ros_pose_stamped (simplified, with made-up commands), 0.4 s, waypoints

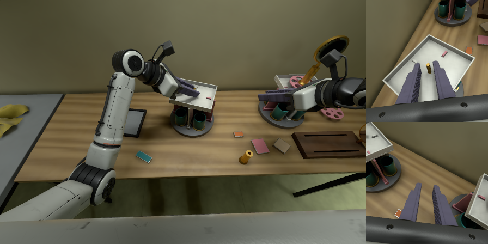R 516 -306 188, 66 31 -68, 42 -91 0, 25. L 560 -52 177, 33 -67 -66, -90 -44 -1, 26. Base. Camera 143 -2 562, 58 -2 -81, -3 -100 0
right_pose: {position: {x: 0.5160, y: -0.3058, z: 0.1877}, orientation: {x: -0.895, y: -0.199, z: -0.389, w: 0.087}}
right_gripper: {position: 0.0245}
left_pose: {position: {x: 0.5601, y: -0.0522, z: 0.1767}, orientation: {x: 0.772, y: -0.486, z: 0.348, w: 0.215}}
left_gripper: {position: 0.0265}
base: {forward: 0.0000, left: 0.0000, turn_left: 0.000}

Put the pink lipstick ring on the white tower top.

right_pose: {position: {x: 0.5238, y: -0.4135, z: 0.2206}, orientation: {x: -0.927, y: -0.095, z: -0.360, w: 0.038}}
right_gripper: {position: 0.0645}
left_pose: {position: {x: 0.5344, y: 0.0234, z: 0.2022}, orientation: {x: 0.783, y: -0.471, z: 0.351, w: 0.204}}
